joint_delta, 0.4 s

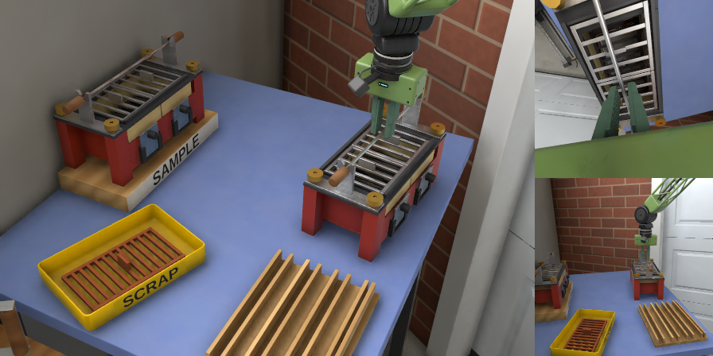R joints 8 39 92 0 49 47, 894 -124 162, -1 0 -100, 82 57 0, 15. Torso joints 560. Base. Camera 66 416 797, 74 -29 -60, -35 -93 1

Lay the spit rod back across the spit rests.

R500461491500548500553 B500500500
